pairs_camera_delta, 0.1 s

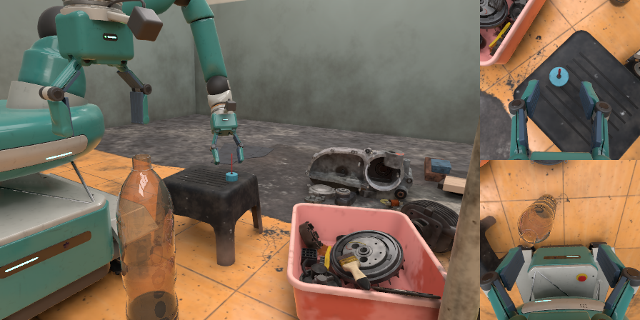R -171 -39 416, -1 96 27, -56 22 -80, 96. L -32 -3 924, 15 94 -31, -96 6 -27, 56. Camera 487, 1 -96 -27

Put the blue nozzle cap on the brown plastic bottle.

L: position x=+5 y=+28 z=-10 rotation rx=-0.1 ry=+0.0 rz=+0.1 grip=-8
